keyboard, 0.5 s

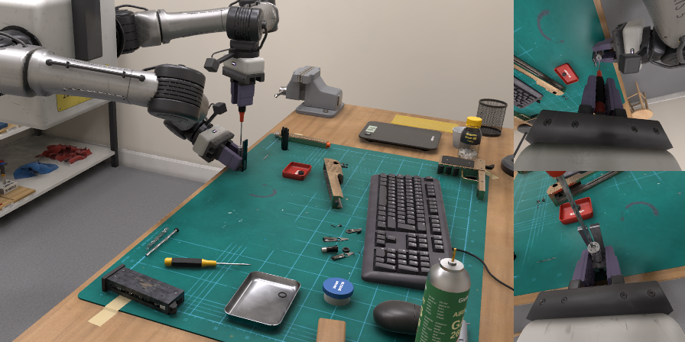R -20 531 1337, 82 42 -39, -43 0 -90, 21. L -16 376 1333, 0 100 1, -59 -1 80, 14. Base. Camera 554, 2 38 92, 100 -5 0

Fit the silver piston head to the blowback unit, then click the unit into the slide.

R> x12 L> d1 r1 q60 x14
